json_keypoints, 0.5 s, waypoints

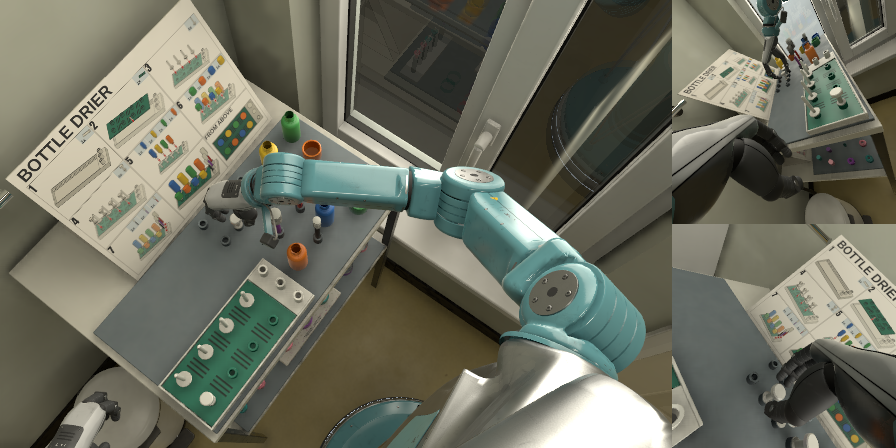R 573 -238 50, 0 0 -100, 96 27 0, 33, tips 15 23 125, 21 71 126, 4 71 126. L 521 165 82, 0 0 -100, -44 90 0, 30, tips 15 -24 125, 21 -69 126, 4 -69 125. Base. Camera 216 -3 1035, 18 -31 -93, -85 -53 1
{"right": {"points": [573.4, -238.6, 169.6, 547.8, -245.3, 49.5, 598.9, -230.8, 49.6], "thumb": [14.8, 22.7, 124.6], "index": [20.9, 70.6, 125.7], "middle": [4.1, 71.0, 125.6]}, "left": {"points": [521.7, 165.2, 202.5, 510.3, 187.5, 82.5, 532.1, 142.5, 82.5], "thumb": [15.2, -24.0, 124.6], "index": [20.8, -69.3, 125.6], "middle": [3.7, -68.8, 125.2]}, "base": [0.0, 0.0, 0.000]}

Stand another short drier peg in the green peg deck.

{"right": {"points": [572.9, -237.1, 168.4, 553.3, -242.9, 48.4, 593.1, -231.7, 48.5], "thumb": [14.8, 29.7, 124.6], "index": [20.9, 64.6, 125.7], "middle": [4.1, 65.0, 125.6]}, "left": {"points": [521.6, 165.2, 202.5, 510.2, 187.6, 82.5, 532.1, 142.4, 82.5], "thumb": [15.1, -24.2, 124.5], "index": [20.8, -69.7, 125.6], "middle": [3.7, -68.9, 125.2]}}
